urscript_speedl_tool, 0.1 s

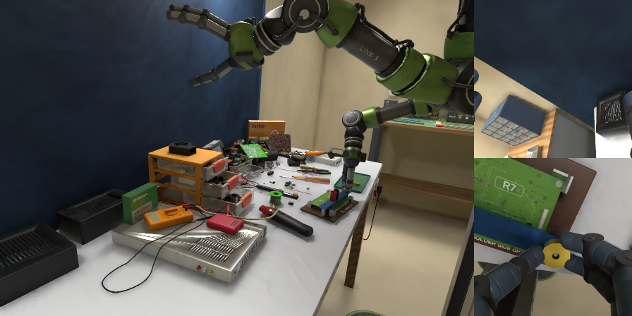R 418 417 1020, 0 100 -1, 28 1 96, 14, tips 0 -16 144, 12 15 145, -12 16 146. L -99 -20 628, -99 9 15, 15 83 53, 126, tips 0 75 145, 12 -74 147, -12 -74 147. Base. Camera 475, 1 30 95, 100 -3 0

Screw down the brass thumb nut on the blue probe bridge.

speedl(in_tool([0.000, 0.000, -0.004, 0.00, 0.00, 0.42]), a=5) # right
rq_move(254) # right
set_thumb([0.000, 0.000, 0.000]) # right
set_index([0.000, 0.000, 0.000]) # right
set_middle([0.000, 0.000, 0.000]) # right
speedl(in_tool([0.000, 0.000, 0.000, 0.00, 0.00, 0.00]), a=5) # left
rq_move(0) # left
set_thumb([0.000, 0.000, 0.000]) # left
set_index([0.000, 0.000, 0.000]) # left
set_middle([0.000, 0.000, 0.000]) # left
set_base([0.000, 0.000, 0.00])
